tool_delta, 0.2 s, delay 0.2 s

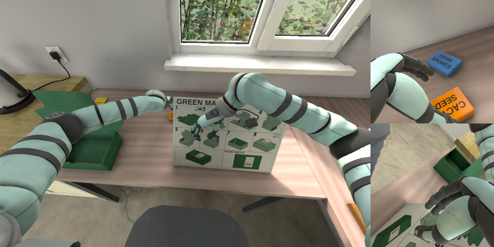R 65 393 256, 1 99 -11, -100 1 -6, 28, tips 12 19 104, 18 60 105, 3 60 105. L -59 514 517, 43 90 10, 24 0 -97, 74, tips 12 4 104, 18 -83 106, 3 -83 105. Base. Head 4 46. Camera 1407, 0 78 63, 100 1 0

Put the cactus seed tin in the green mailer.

R500500500500500500501t500499500i500500500m500500500 L494500514500500500499t500500500i500500500m500500500 B500500500
